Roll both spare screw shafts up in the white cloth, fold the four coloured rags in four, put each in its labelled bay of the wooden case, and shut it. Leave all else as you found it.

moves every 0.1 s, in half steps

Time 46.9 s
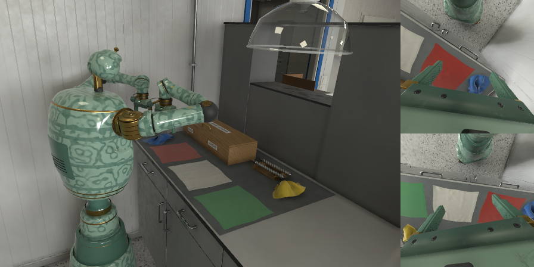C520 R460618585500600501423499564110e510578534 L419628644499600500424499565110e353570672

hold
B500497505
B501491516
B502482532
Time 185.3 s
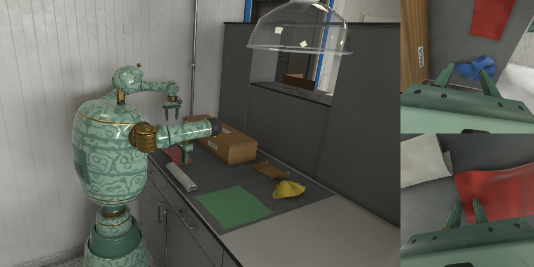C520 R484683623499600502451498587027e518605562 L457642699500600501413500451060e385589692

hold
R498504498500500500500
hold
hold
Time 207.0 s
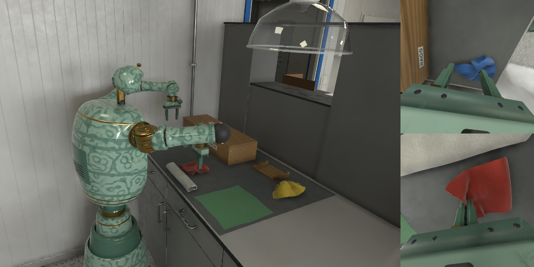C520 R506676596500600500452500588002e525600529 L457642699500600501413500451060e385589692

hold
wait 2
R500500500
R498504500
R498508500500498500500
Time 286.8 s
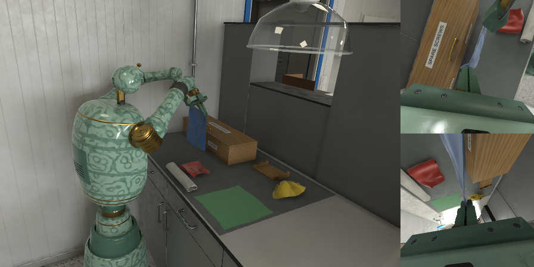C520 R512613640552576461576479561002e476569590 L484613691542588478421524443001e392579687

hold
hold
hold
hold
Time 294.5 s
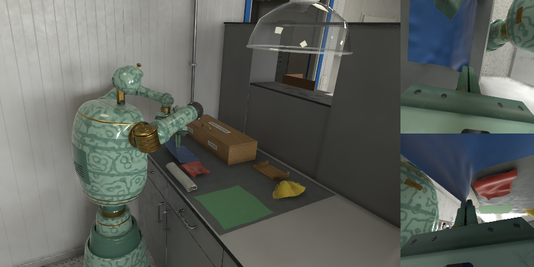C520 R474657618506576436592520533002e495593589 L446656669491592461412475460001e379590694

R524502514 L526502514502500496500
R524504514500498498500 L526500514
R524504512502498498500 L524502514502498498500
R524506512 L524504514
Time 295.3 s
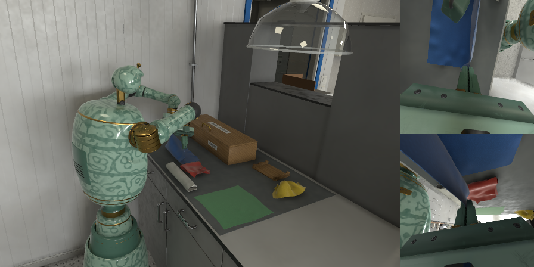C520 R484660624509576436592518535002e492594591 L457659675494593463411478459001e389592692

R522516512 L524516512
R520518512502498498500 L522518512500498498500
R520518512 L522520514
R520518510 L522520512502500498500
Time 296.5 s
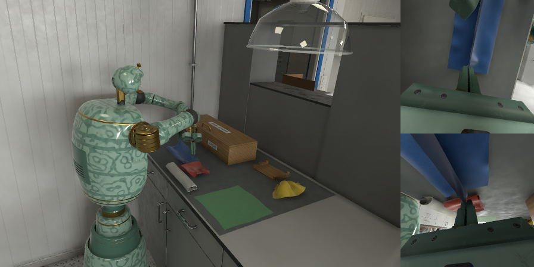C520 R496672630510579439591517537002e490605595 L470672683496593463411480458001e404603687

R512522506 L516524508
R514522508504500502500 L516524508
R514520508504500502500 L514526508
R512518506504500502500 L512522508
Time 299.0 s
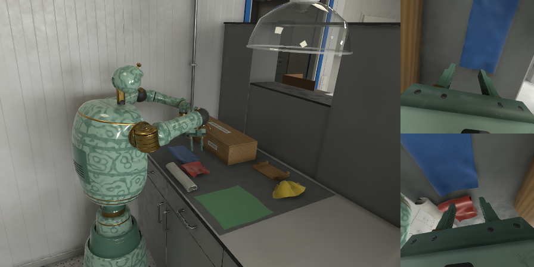C520 R501667633507593463589511545054e504599582 L476668686501597475412489454054e406597685

R492476496514498502500 L492478494512498500500
R492480496512498502500 L492480494510500500500
R494486496508498502500 L494486496508500500500
R496490496506498500500 L496490498
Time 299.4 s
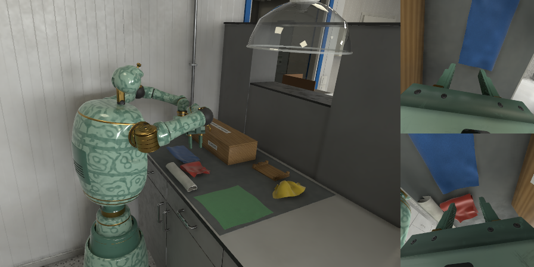C520 R499662632507596472588507547054e508597577 L475664685501599483412493452054e404593686

L498496498
hold
hold
hold
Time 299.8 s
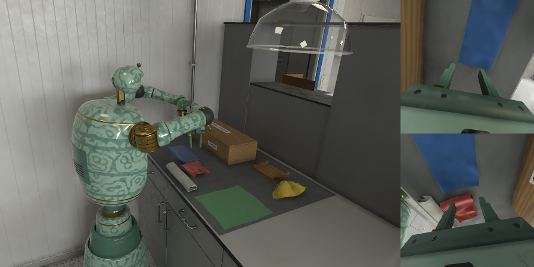C520 R499661632507596474588506548054e508596576 L474663685501599484412494452054e404592686

R502498490502500502500 L498498498502506500500
R504494480504500502500 L496498498504514500500
R506492468506500500500 L496500494504522498500
R506490460506500500500 L494500494504528496500
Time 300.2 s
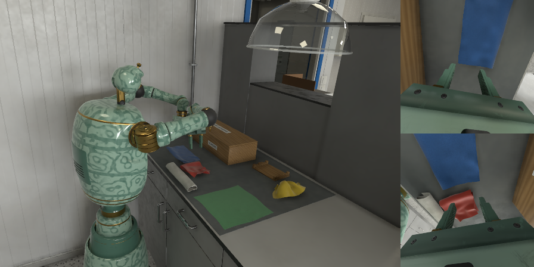C520 R500660627507597478588505548054e512596571 L474664685501599486407495463054e404592686

R508490454506500502500 L492502494506534496500
R507488452508500502500 L492502494506536496500
R509490450508500502500 L494504492506536496500
R509490450508500502497 L494504492506536496500
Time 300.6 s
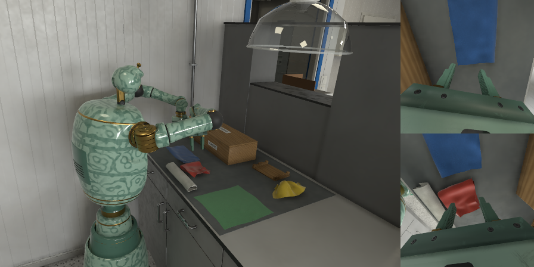C520 R502658617506599484587503548054e518595558 L472664683501600491401500489054e402591686

R509490450508500502500 L494506492506536496500
R509490450508500502500 L494506494506536496500
R509490448506500502500 L492506494506536496500
R507490448506500502500 L492506494506536496500
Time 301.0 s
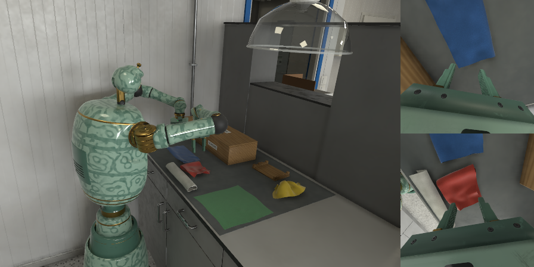C520 R504656607505599489587501549051e522595544 L471666682502600494401502513054e401591687

R507492448506500502500 L494508492504536496500
R509492448506500502497 L494508492504538498500
R509492448504500504500 L494510492504536498500
R509492448502500504500 L492510492502536498500
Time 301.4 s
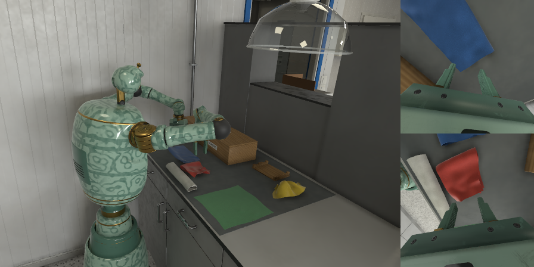C520 R506655595503600494587500549048e524595530 L470668681503600497410504543054e400591687

R509492448502500502500 L492512492502536500500
R509492448502500502500 L492514494502536500500
R509492446502500502500 L492516492502536500500
R509494446502500502497 L492516492502536500500
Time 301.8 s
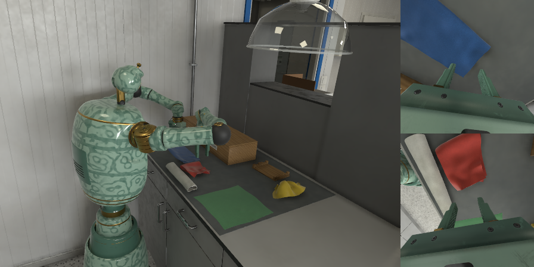C520 R509653583501600497587500549048e523596516 L468672679502600497425503566054e399592688

R511494446504502502500 L492518492502536498500
R511494446 L494518492502536498500
R507494452502500502500 L494516492502532500500
R508496460 L496514494502528500500
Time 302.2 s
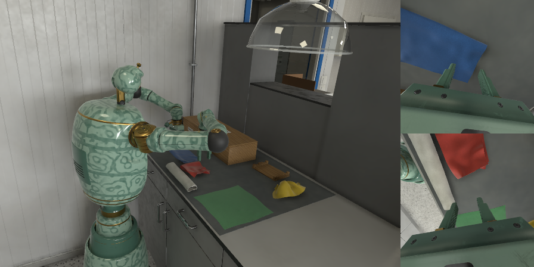C520 R511652573500600500587500548045e519599502 L467675678502600498444503583054e399593688

R506498472500500502500 L496510496500520500500
R504498482 L496506498500512500500
R500498490500500500500 L498504500500506500500
hold
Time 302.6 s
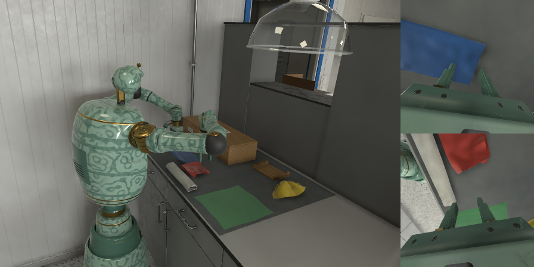C520 R512652569500600500587500549045e518600497 L467677677502600498451503587054e399594688

hold
R500498500
hold
L500506500
L498514500
L498518500
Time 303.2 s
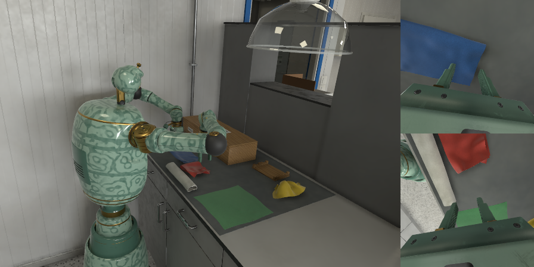C520 R512652569500600500587500548045e518600497 L467678677502600498451503587054e400595688

L498516500
L498516500
L498516500
L500510500
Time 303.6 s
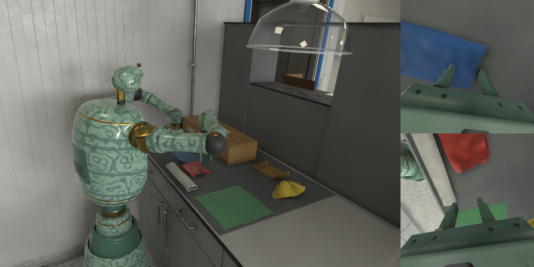C520 R512652569500600500587500548045e518600497 L466682677502600498451503587054e400597689

hold
hold
hold
L498500500
L498504500
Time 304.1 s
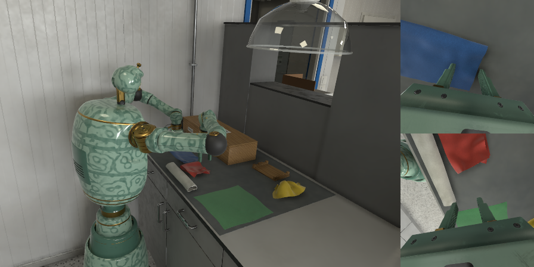C520 R512652569500600500587500548045e518600497 L466683677502600498451503587054e400598689

L498506500
L500506500
L500506500
L500508500
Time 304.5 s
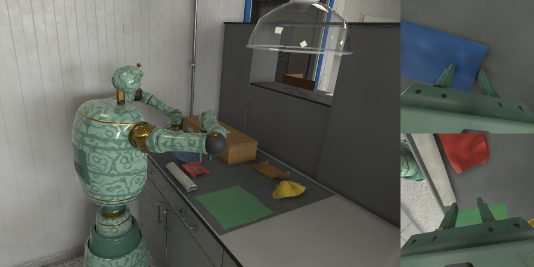C520 R512652569500600500587500548045e518600497 L466684678502600498451503587054e401598689

hold
hold
hold
L500506500
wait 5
L500506500500500500500
hold
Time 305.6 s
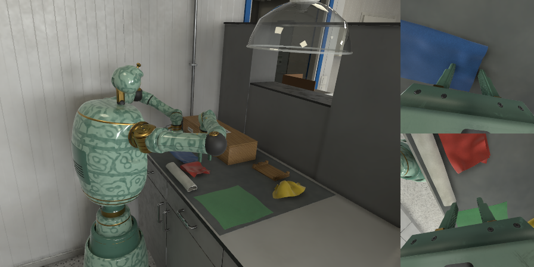C520 R512652569500600500587500548045e518600497 L466684678501600498451502587054e401598688

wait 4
R500500500
hold
hold
hold
L498506500502500500500
hold
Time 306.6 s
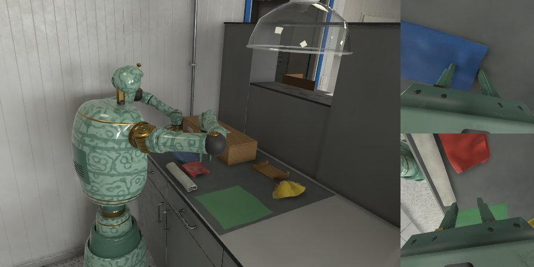C520 R512652569500600500587500548045e518600497 L466684678501600499451501587054e401598688

hold
L500508500
hold
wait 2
L500506500500500500494
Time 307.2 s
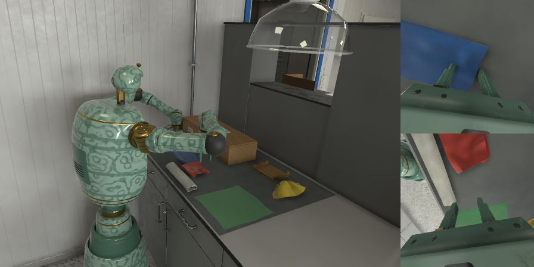C520 R512652569500600500587500548045e518600497 L466684678501600499451502587053e401598688

L500506498
L500506496502500500495
L502506494
L502506494500502502493
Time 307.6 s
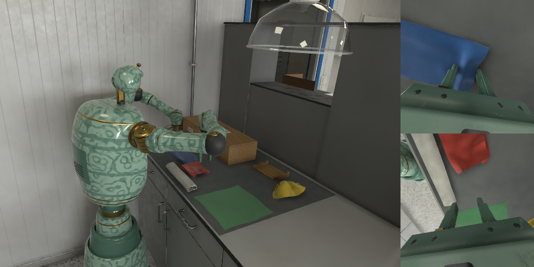C520 R512652569500600500587500548045e518600497 L467684677501600499451502587036e401598688

L502506494
L502508494500500500495
L502506494
L502506494500500500495
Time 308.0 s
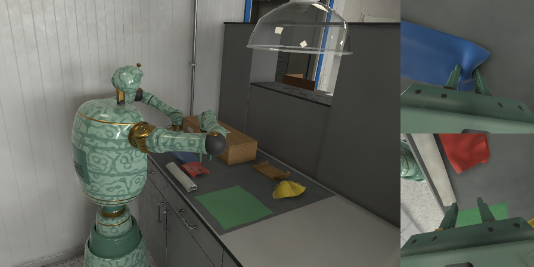C520 R512652569500600500587500548045e518600497 L467684676501600499451502587025e402598688

L502506492
hold
hold
hold
L500506496500500500495
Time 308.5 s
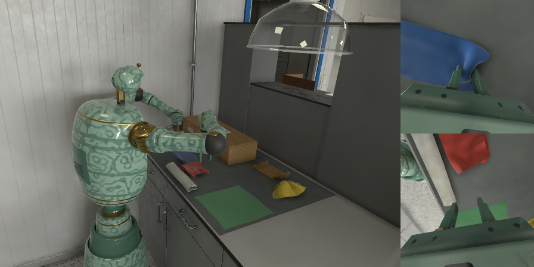C520 R512652569500600500587500548045e518600497 L468684676501600499451502587025e402598688

L502508494
L500506496500500502495
L500506494
L500508496500500500495
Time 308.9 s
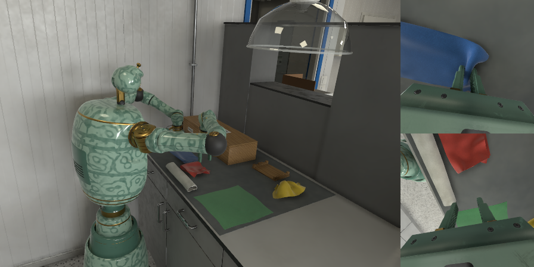C520 R512652569500600500587500548045e518600497 L468684675501600499451501587015e403598687

L500508496
L500506496500500500496
L502506494
hold
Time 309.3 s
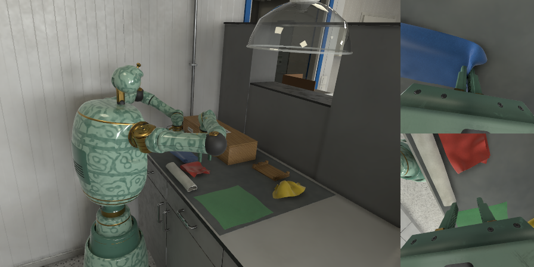C520 R512652569500600500587500549045e518600497 L468684675501600499451501587005e403598687

L502508492
L502506492
hold
hold
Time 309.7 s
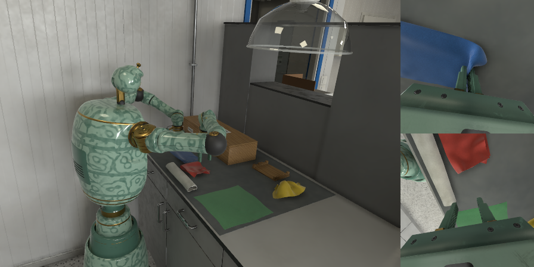C520 R512652569500600500587500549045e518600497 L468684674501600499451501587005e404598687

hold
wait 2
L500496496
L502492492
L504486490498502500495
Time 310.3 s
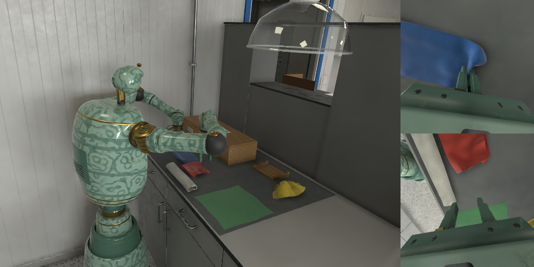C520 R512652569500600500587501548045e518600497 L469683673501600499451501587004e404598687

L504478488
L504470488
L506470488
L508470486
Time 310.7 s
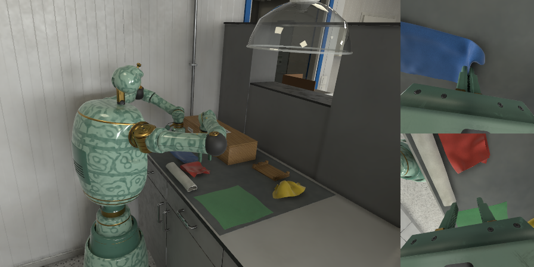C520 R512652569500600500587500548045e518600497 L470678671501600498452502588002e404595686

L508470484
L508472482502500502500
L510474482
L512476480
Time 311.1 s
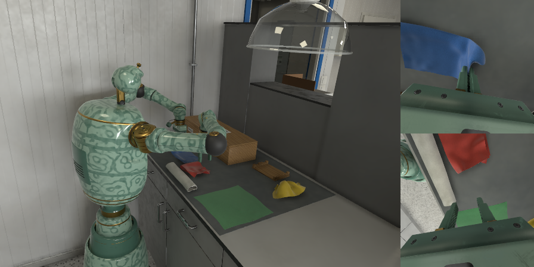C520 R512652569500600500587500548045e518600497 L472672668500600499452500588002e406591684

L510478480
L510480478
L512482476
L514482474
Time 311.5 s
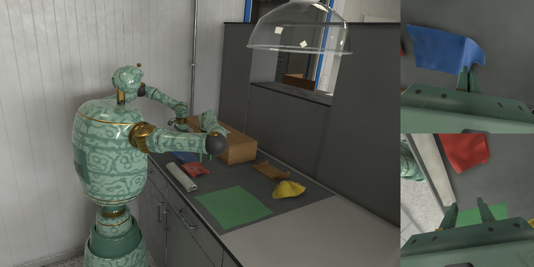C520 R512652569500600500587500548045e518600497 L475667662500600499452500588002e408589682

L514484472
L514486472
L514490472
L514496472
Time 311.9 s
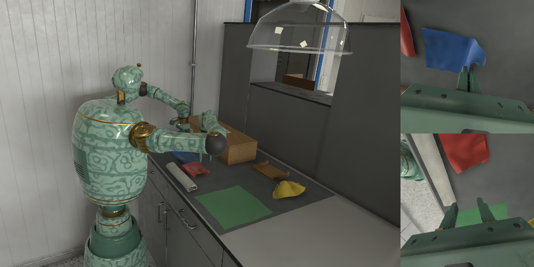C520 R512652569500600500587500548045e518600497 L478664656500600500452500588002e412587679

L514502472502500500500
L514506472504500502500
L514510472504500502500
L512512472
